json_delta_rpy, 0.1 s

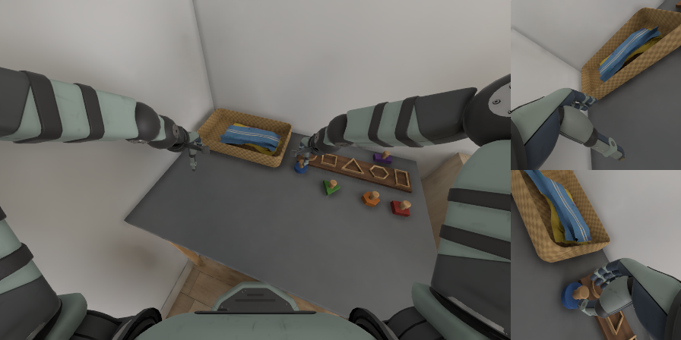R 572 -174 64, 0 1 -100, 100 0 0, 37, tips 12 14 104, 18 64 105, 4 64 106, -11 65 103. L 523 184 130, 0 0 -100, -100 1 0, 81, tips 13 11 103, 18 -85 105, 3 -90 105, -11 -90 103. Base. Head 0 52. Camera 129 0 555, 62 0 -79, 0 -100 0

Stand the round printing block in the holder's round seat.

{"right": {"position": {"x": 0.4, "y": 0.4, "z": -6.4}, "rotation": {"roll": -0.2, "pitch": 0.0, "yaw": 0.0}, "grip": 0.47}, "left": {"grip": 0.99}}
